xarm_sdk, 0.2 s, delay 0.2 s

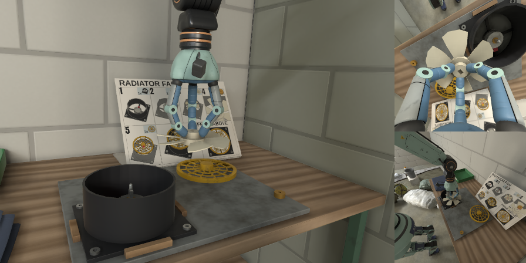R 424 -11 187, -2 -1 -100, 79 61 -2, 24, tips 0 -20 147, 18 11 146, -16 9 146. Camera -58 233 299, 86 -46 -21, -46 -89 5
arm.set_servo_cartesian([423.5, -10.9, 187.3, -178.7, -0.2, 127.6])
arm.set_gripper_position(143)
arm.move_thumb(0.0, -20.2, 146.5)
arm.move_index(17.9, 11.2, 146.0)
arm.move_middle(-16.0, 9.3, 145.9)

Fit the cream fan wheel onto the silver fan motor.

arm.set_servo_cartesian([427.0, 78.5, 168.0, -178.5, -0.6, 118.5])
arm.set_gripper_position(53)
arm.move_thumb(0.0, -6.9, 140.9)
arm.move_index(3.5, 1.3, 138.5)
arm.move_middle(-2.3, 0.4, 138.5)
